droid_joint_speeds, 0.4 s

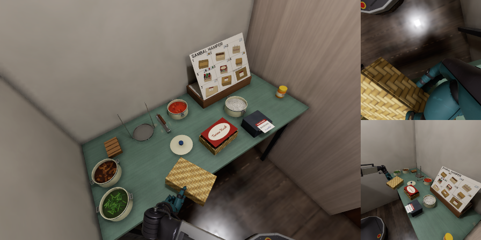R joints -20 76 162 -35 -80 -74, 665 67 77, 24 -92 -31, -1 32 -95, 43, tips 15 16 122, 23 74 123, 6 74 122, -8 28 65, -17 31 57. Torso joints 699. Base. Camera 476 166 847, 49 -40 -77, -72 -69 -11

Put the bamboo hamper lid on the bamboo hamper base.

[0.15, 0.07, 0.055, 0.19, -0.25, 0.46, 0.69, 0.000, 0.000, 0.000, 0.000, 0.000, 0.000, 0.000, 0.000, 0.000, 0.000, 0.000, 0.000, 0.000, 0.000, 0.000, 0.000, 0.000, 0.000, 0.000]
